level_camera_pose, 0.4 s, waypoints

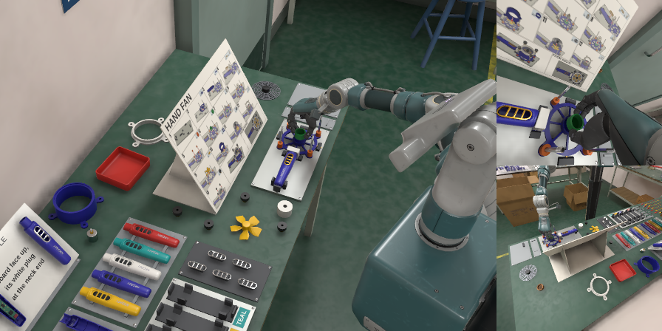R 217 1159 1271, -1 100 -1, -76 0 65, 27, tips 15 26 125, 23 68 125, 6 67 125, -10 43 56, -22 41 51. Base. Camera 1963, 4 72 69, 100 -5 0
R554790568499600499424500565027t500500500i500500500m500500500r500500500l500500500 B500500500

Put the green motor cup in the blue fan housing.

R554793568500600499423500564012t500508498i499496499m500497499 B501500500
